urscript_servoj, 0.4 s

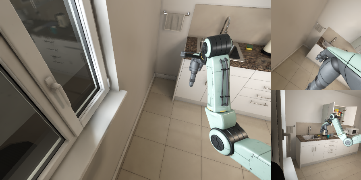R joints -37 53 95 -22 -115 21, 650 365 1375, 1 2 -100, 100 2 1, 111, tips 19 -9 149, 27 120 150, 5 122 150, -16 122 145. Torso joints 830. Camera 30 453 1831, 66 25 -71, 33 -94 -2
servoj([-0.6511, 0.9314, 1.6615, -0.3915, -2.0025, 0.3685])
rq_move(9)
set_thumb([0.019, -0.009, 0.149])
set_index([0.027, 0.120, 0.150])
set_middle([0.005, 0.122, 0.150])
set_ring([-0.016, 0.122, 0.145])
set_torso([0.830])

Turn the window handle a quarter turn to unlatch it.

servoj([-0.7272, 0.8700, 1.7437, -0.2767, -1.9337, 0.5019])
rq_move(79)
set_thumb([0.020, 0.008, 0.149])
set_index([0.027, 0.104, 0.150])
set_middle([0.005, 0.105, 0.150])
set_ring([-0.016, 0.105, 0.145])
